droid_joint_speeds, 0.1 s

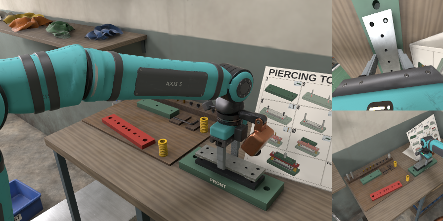R joints 33 3 104 0 73 75, 575 -334 67, 0 0 -100, 95 -32 0, 56. Base. Camera -111 -486 572, 80 39 -45, 40 -91 -6

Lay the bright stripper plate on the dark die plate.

[0.00, 0.02, 0.05, 0.00, -0.07, 0.00, 0.58, 0.000, 0.000, 0.00]
